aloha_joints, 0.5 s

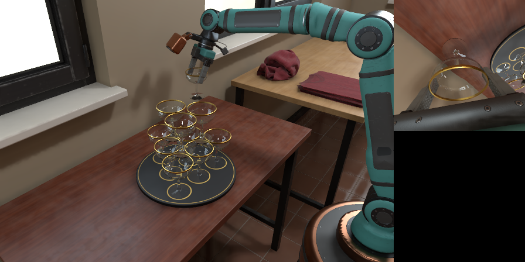R joints -12 14 83 20 73 -66, 810 240 969, 10 36 -93, -96 27 0, 90. Camera -98 1019 1428, 65 -56 -52, -66 -75 -1
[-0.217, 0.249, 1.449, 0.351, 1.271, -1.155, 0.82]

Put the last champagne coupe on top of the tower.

[-0.371, 0.137, 1.476, 0.281, 1.252, -0.829, 0.76]
